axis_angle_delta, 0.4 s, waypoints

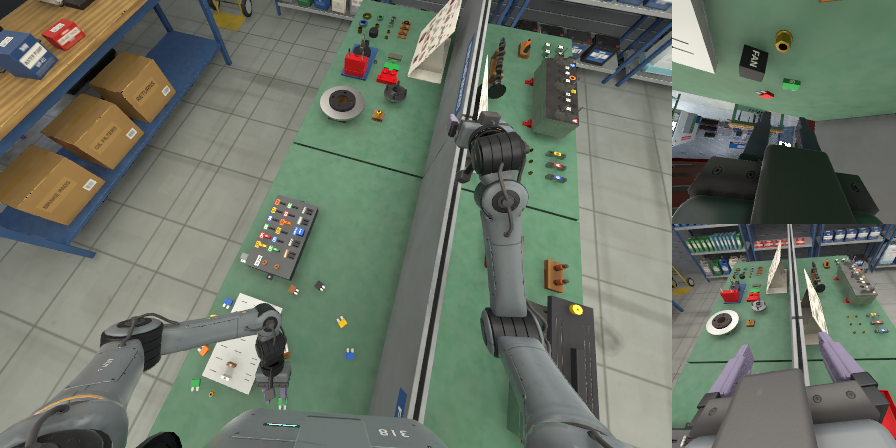R 684 -314 511, 85 -19 -49, -16 -98 9, 94. L -31 176 83, -77 -5 -64, 5 -100 2, 37. Base. Camera 216 3 973, 36 2 -93, 6 -100 0

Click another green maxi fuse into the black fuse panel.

right position: 0.0 0.0 0.1
left position: -2.0 -0.5 -3.0; rotation: 0.22 0.97 0.08 3.4
base: 0.0 0.0 0.0
